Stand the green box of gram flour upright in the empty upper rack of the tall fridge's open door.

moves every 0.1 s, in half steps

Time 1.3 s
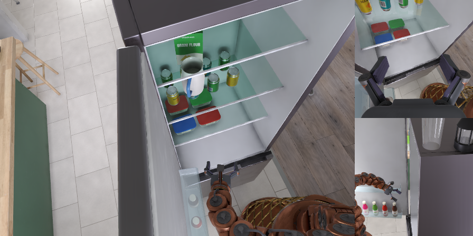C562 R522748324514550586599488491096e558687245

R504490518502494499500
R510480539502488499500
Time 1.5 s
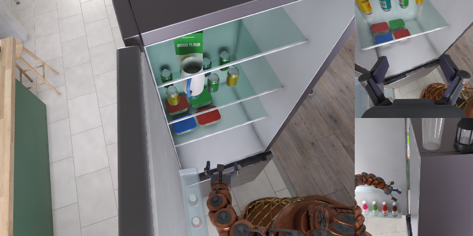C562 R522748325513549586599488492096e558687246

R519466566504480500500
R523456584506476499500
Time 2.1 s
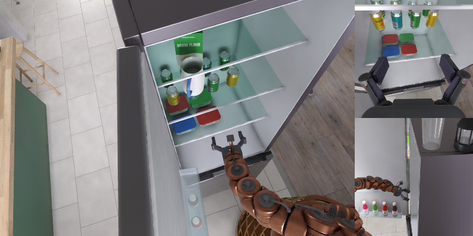C562 R528734352491545589598488516096e572679258

R520442597508476507500
R517438596506478508500
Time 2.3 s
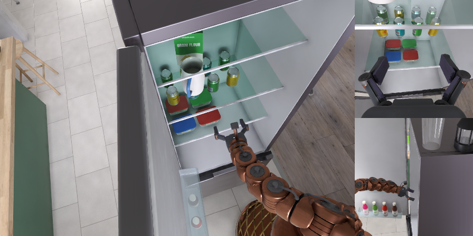C562 R530728362483543589597490524096e576677264

R514440598507480510500
R508446600507482510500
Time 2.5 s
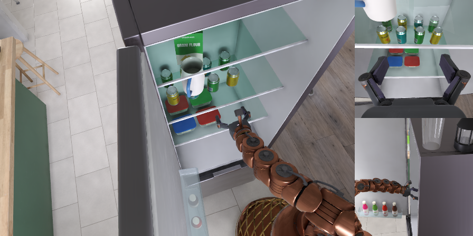C562 R531722372476541588595492530096e580674272

R506454604509482509500
R503460607511482510500
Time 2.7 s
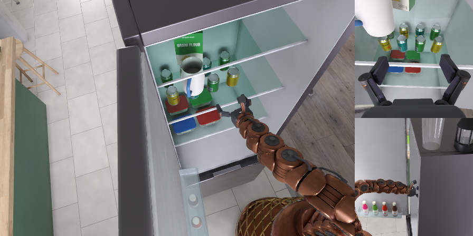C562 R532717382469538587593494535096e582672280

R497466608515480508500
R491472606515478508500
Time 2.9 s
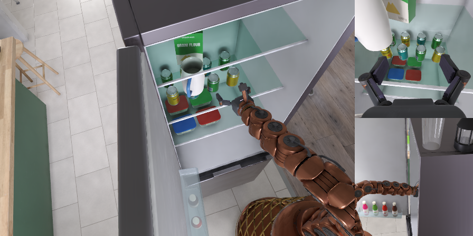C562 R532714394463533587591495541096e581673289

R484484605515478508500
R475492605515476508500
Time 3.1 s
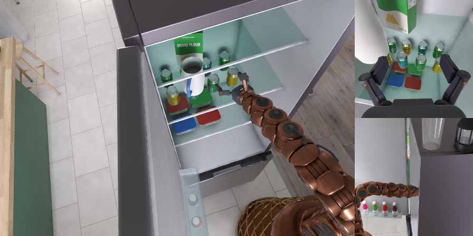C562 R530712405456529585588495547096e578676297

R466498599514476506500
R460504592510476506500e490540607
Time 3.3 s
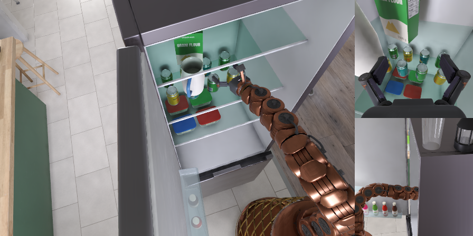C562 R527711415449524582584495554096e575681307

R451508582506476508500e507530612
R447510574502476508500e514528611
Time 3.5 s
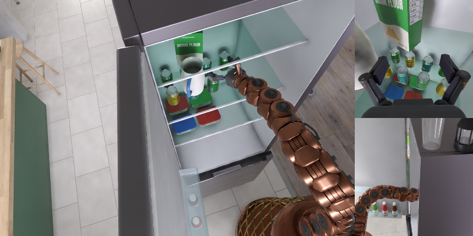C562 R522712424442522578580496560096e576683319

R443510565501476506500e515530604
R442512559498478505500
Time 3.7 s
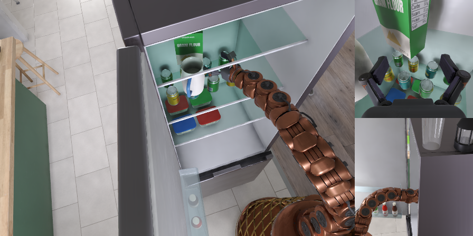C562 R516713431435521573575497567096e577686330

R449512547497482504500
R460508537497486504500
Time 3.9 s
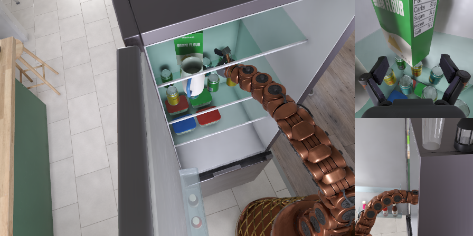C562 R510715436431522569570499571096e578689339

R476504520499490503500
hold
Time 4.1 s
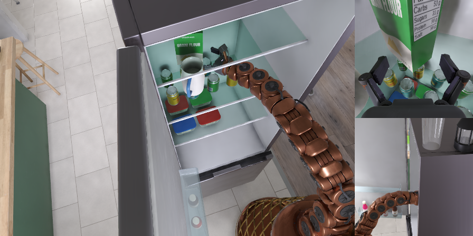C562 R508716439428522566568500574096e578691343

hold
R498500501
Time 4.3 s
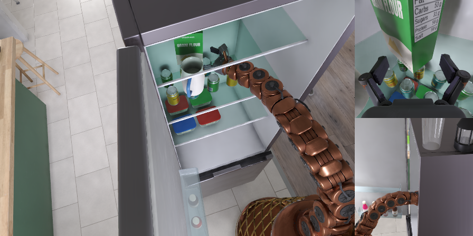C562 R508715438428521566567500574096e579692344

hold
hold
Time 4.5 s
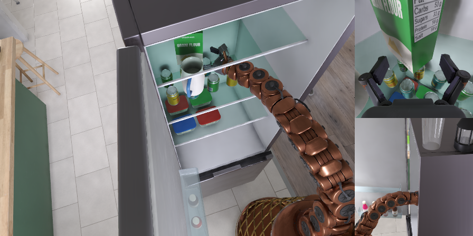C562 R507716439427521566567500574096e579692344

R486498511501502502500
R473498522
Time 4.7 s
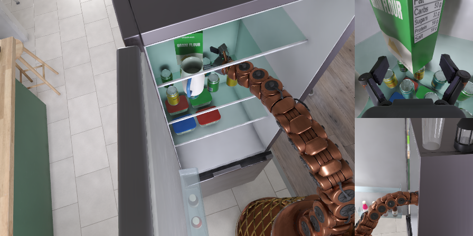C562 R507715439428521566567500574096e578692344

R467502529
R471500532
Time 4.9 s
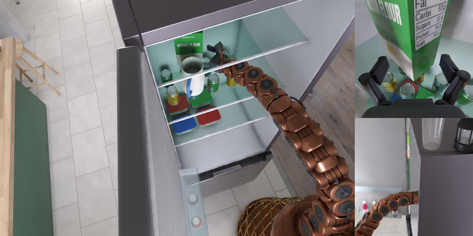C562 R503716442428521566568500574096e577695348

R474496533
R478500533
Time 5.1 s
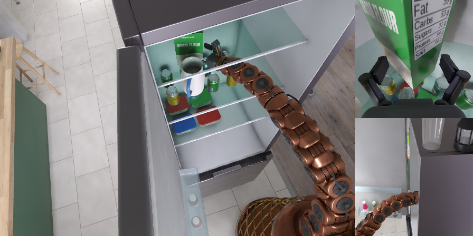C562 R500716446428521566567500574096e576697352

R484496532
R487498533501500502500
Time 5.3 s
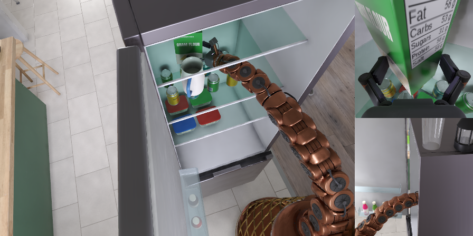C562 R498715448428521566567500574096e575700355

R488500535
R489500537500500500500
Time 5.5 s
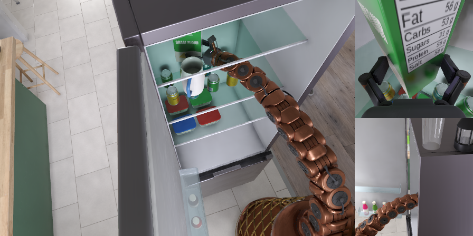C562 R497715452427520566567500574096e575702359

R487502528500498500500
R492502524
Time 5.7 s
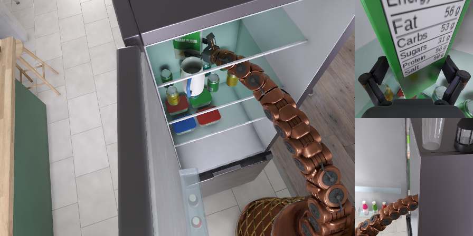C562 R495715455427521565566500575096e574706363

R497500504
R502500486
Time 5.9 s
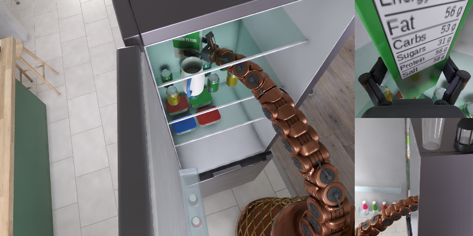C562 R495715456426521565566500575096e574707364

R501500470500500500500
R500500467500498500500
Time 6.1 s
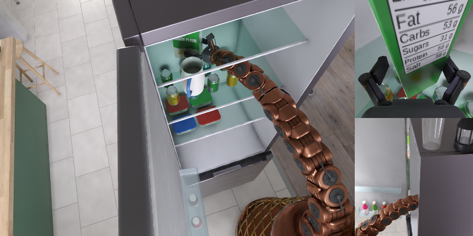C562 R496715453427520565566500575096e574704361

R498500463
R497500461
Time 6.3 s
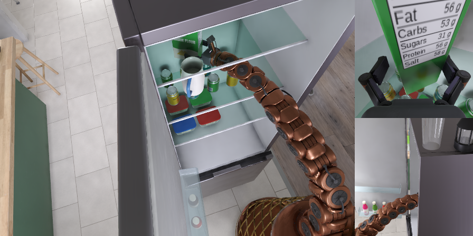C562 R496715450426520564566500575096e574702358

R497502461
R497500461499498498500
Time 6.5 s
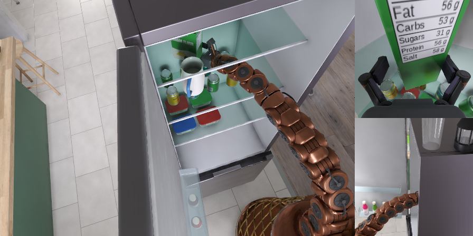C562 R496715446426520564566500575096e574700354

R506494471500496500500
R520488481501494502500
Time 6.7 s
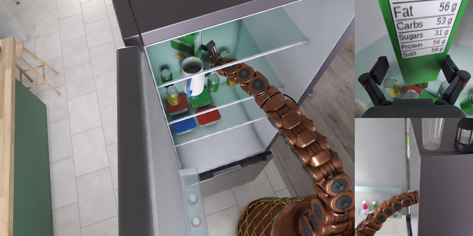C562 R496715443425520563565500576096e574698351

R535468485502490504500
R541446484504490505500
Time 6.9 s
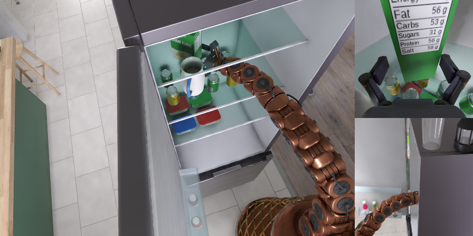C562 R499712441423519561562500578096e577696350

R537434489506492508500
R527434491506492508500
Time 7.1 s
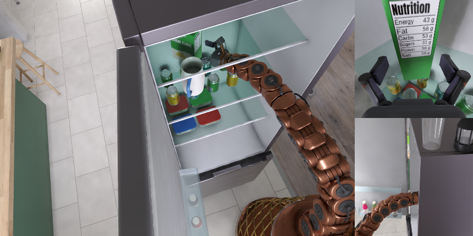C562 R503705440421515560560500580096e581693349

R516440492505494506500
R511450495503496505500
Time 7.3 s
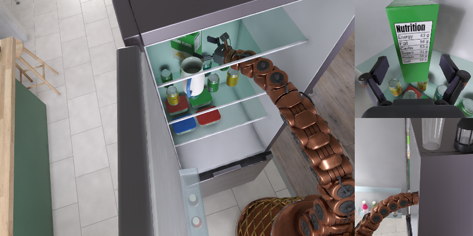C562 R505699439419512558558500581096e583691349

R506472499502498504500
hold
